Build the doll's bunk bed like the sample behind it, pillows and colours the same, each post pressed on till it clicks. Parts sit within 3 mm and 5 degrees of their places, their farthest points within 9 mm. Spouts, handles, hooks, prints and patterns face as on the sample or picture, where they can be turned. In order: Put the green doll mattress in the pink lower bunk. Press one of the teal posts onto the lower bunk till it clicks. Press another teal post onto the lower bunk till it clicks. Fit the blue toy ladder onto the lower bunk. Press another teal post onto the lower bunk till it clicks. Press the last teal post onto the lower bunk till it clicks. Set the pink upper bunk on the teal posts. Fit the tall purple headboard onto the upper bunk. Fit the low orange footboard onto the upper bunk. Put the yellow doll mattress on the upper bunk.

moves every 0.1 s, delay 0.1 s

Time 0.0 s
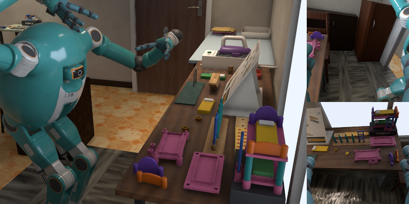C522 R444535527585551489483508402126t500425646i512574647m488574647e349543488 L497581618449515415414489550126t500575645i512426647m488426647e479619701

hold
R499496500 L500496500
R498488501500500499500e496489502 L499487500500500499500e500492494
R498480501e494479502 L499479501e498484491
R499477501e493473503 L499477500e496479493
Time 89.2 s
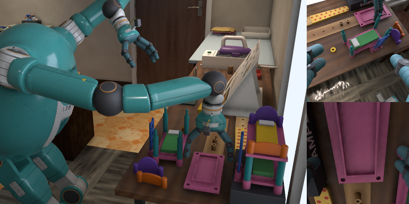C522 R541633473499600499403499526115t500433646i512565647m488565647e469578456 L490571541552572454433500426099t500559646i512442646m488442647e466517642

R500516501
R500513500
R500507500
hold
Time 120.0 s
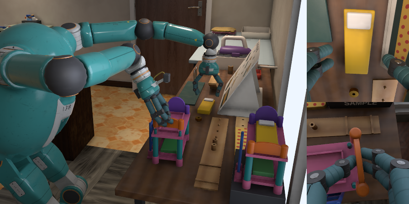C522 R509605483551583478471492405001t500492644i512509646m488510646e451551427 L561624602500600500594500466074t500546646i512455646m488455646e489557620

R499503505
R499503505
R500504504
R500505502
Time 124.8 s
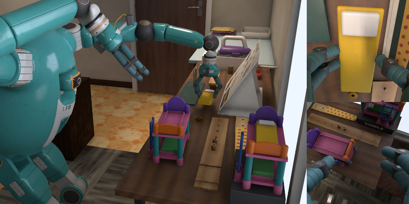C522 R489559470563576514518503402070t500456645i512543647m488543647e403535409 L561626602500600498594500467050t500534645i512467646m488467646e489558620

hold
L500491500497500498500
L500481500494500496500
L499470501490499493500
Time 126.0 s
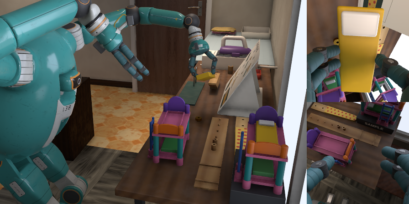C522 R489560470563576513518503402070t500456645i512543647m488543647e403536409 L553596586525584451590461481050t500534645i512467646m488467646e473545651

L478485456486501500500
L478486454490501503500
L478485453493501506500
L477486452495501507500e510490484
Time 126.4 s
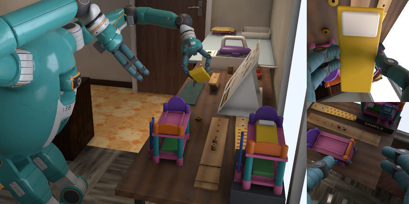C522 R489560470563576513518503402070t500456645i512543647m488543647e403536409 L543589566522576438591462486050t500534645i512467646m488467646e473544650

L477487452497502507500
L478487453499502508500
L478488453501502509500
L478487452503501508500
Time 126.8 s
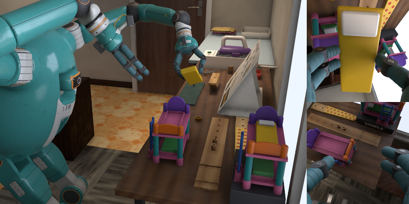C522 R489560470563576513518502402070t500456645i512543647m488543647e403535409 L534584548513576436594471485050t500534645i512467646m488467646e477541643

L478488452506501508500
L478489452511501508500
L479491453515501508500
L480495455517500506500e506477437
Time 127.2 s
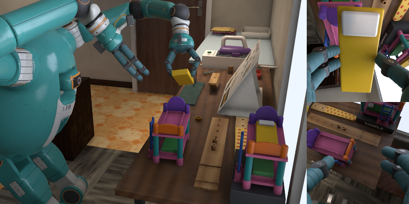C522 R489560470563577513518502402070t500456645i512543647m488543647e403535409 L524579528502584446597485480050t500534645i512467646m488467646e483535626

L481501460518500504500
L484509466517500502500
L488520474517499501500
L492529482517499500500
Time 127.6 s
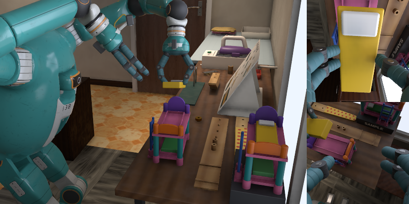C522 R489560470563577513518502402070t500456645i512543647m488543647e403535409 L516583511497596473598497478050t500534645i512467646m488467646e484528594

L495536489517499499500
L498539494516499499500
L499536497514499499500
L500530499509500499500
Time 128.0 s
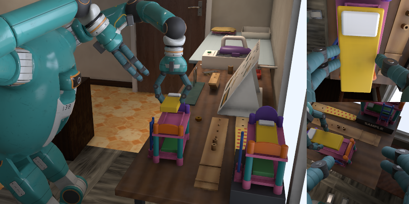C522 R489560470563577513518502402070t500456645i512543647m488543647e403535409 L515599508498600496598501480050t500534645i512467646m488467646e483534577

L500522500
L500511501
L500504501500500500500
L500500500
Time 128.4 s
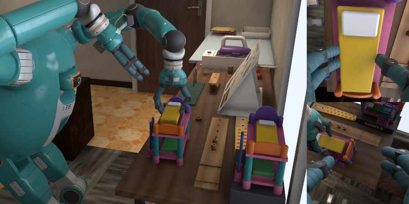C522 R489560470563576513518503402070t500456645i512543647m488543647e403535409 L515605509499600499598501480050t500534645i512467646m488467646e483537575

hold
hold
hold
L500500500501500501500
L501501500502500504500
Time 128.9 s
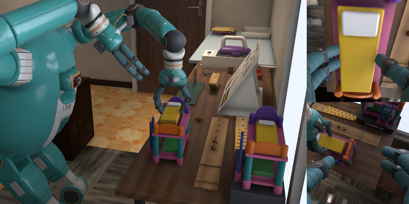C522 R489560470563576513518503402070t500456645i512543647m488543647e403535409 L515605509498600500598502480050t500534645i512467646m488467646e483537575

L502503499503500505500
L503503499503500505500
L501503499502501504500
L501504500
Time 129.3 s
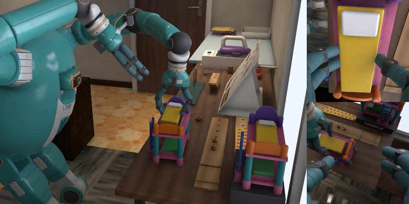C522 R489560470563576513518503402070t500456645i512543647m488543647e403535409 L515606508491600504597510479050t500534645i512467646m488467646e482541570

L501504500
L502503498
L502502496
L501502497499500498500
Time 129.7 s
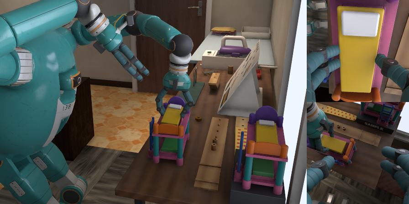C522 R489560470563576513518503402070t500456645i512543647m488543647e403535409 L516608508491599504597510479050t500534645i512467646m488467646e482543568

L500502500498500497500
L500502501497500497500
L499503501498500497500
L499504501498500497500
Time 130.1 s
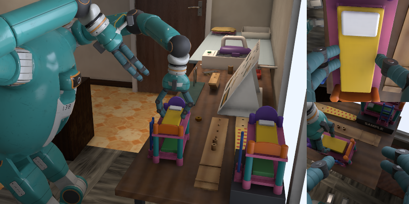C522 R489560470563576513518503402070t500456645i512543647m488543647e403535409 L516609508495600501598505479050t500534645i512467646m488467646e483541572

L499505501498500498500
L500504501
L500502500500500499500
hold
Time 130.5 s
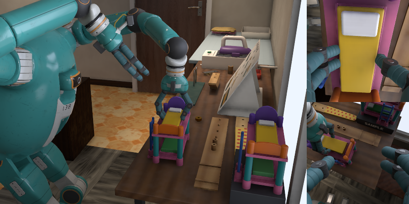C522 R489560470563576513518503402070t500456645i512543647m488543647e403535409 L516610508497600499598503479050t500534645i512467646m488467646e484541574

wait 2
Lt500488497i500510498m500511498
Lt500501500i500501500m500501500
Lt500501500i500499500m500499500
Lt500502500i500497500m500497500
Lt500503500i500496500m500496500
Lt500507500i500493500m500493500
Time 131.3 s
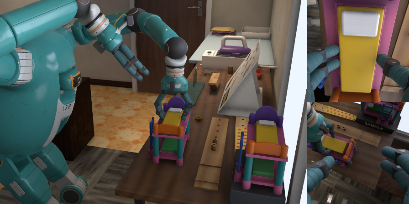C522 R489560470563576513518503402070t500456645i512543647m488543647e403535409 L516610508498600499598502479056t500537645i512464646m488464646e484540574

hold
hold
hold
hold
L500495500
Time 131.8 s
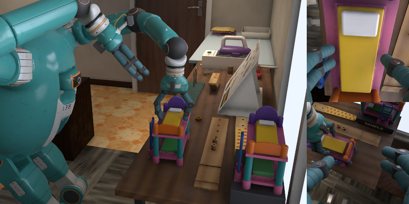C522 R489560470563576513518503402070t500456645i512543647m488543647e403535409 L516610508498600499598502479068t500543645i512458646m488458646e484540574

L500486500
L500477502499500500500t500508500i500492500m500492500
L500471504499501499500t500511500i500489500m500489500
L501468512497503496500
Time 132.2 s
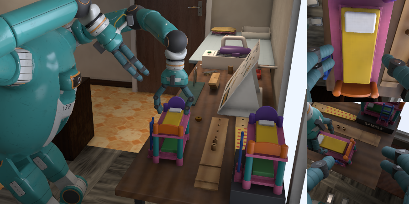C522 R489560470563576513518503402070t500456645i512543647m488543647e403535409 L516602509499600498598501478080t500549645i512452647m488452647e483536575

L502468523495505492500
L503469534493507490500e497466554
L503471540492509488500e494470561
L503477545493509487500
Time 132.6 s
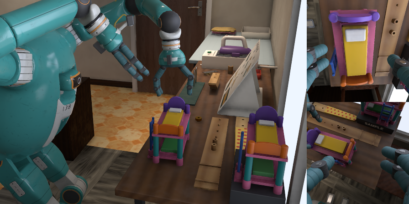C522 R489560470563577513518503402070t500456645i512543647m488543647e403536409 L517589521513599488594484469089t500554645i512448646m488448646e482523597

L503483548493509487500
L503493550494509487500
L504501551494509487500
L504509550494508487500
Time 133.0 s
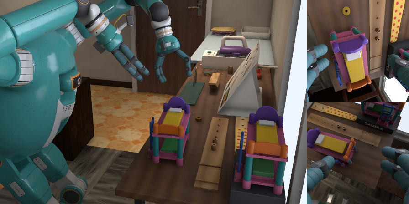C522 R489560470563576513518503402070t500456645i512543647m488543647e403536409 L520584542530592476584462460089t500554645i512447646m488447646e476520626

L503517548495508486500e479513557
L502525544495508486500e478516551
L502529538495507486500
L501527530497506488500
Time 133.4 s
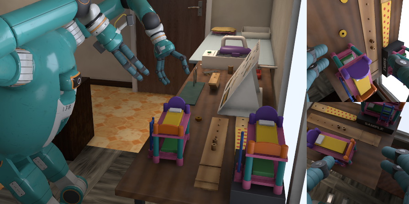C522 R489559470563576513518503402070t500456645i512543647m488543647e403535409 L521594561545582464569442455089t500554645i512447646m488447646e468527648

L501521521498504492500
L501513512499502495500
hold
L500501501
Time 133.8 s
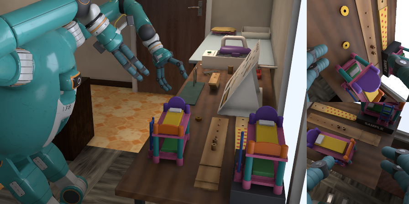C522 R489560470563576513518503402070t500456645i512543647m488543647e403535409 L522600567551577461561436454089t500554645i512447646m488447646e464532655

L500500500500500500500
hold
hold
hold
